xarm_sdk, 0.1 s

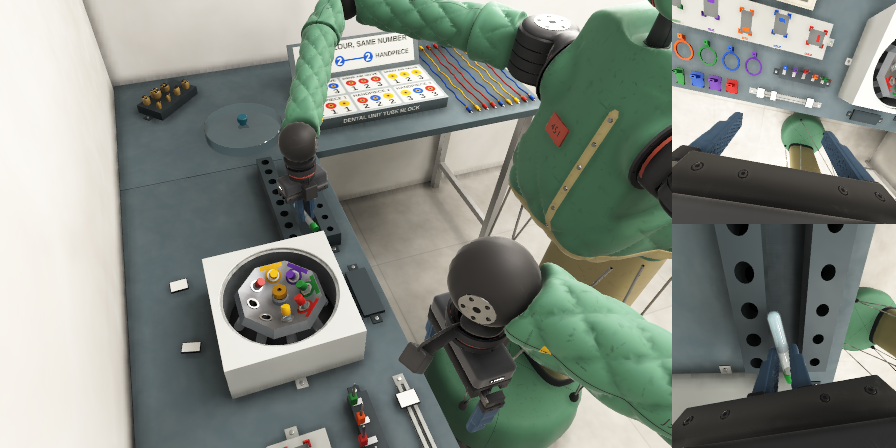R 644 -226 76, -3 10 -99, -97 -23 0, 15. L 608 377 350, 0 0 -100, 0 -100 0, 110. Base. Camera 853 607 947, -23 -65 -73, -95 31 2
right.set_servo_cartesian([643.7, -226.4, 75.7, 179.9, 5.9, -76.5])
right.set_gripper_position(117)
left.set_servo_cartesian([608.4, 376.9, 350.2, 179.9, 0.1, 0.0])
left.set_gripper_position(850)
base.move(0.0, 0.0, 0.0)

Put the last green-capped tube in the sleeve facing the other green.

right.set_servo_cartesian([673.9, -245.5, 85.9, 179.8, 5.8, -70.8])
right.set_gripper_position(100)
left.set_servo_cartesian([608.8, 376.7, 350.2, 180.0, 0.1, 0.0])
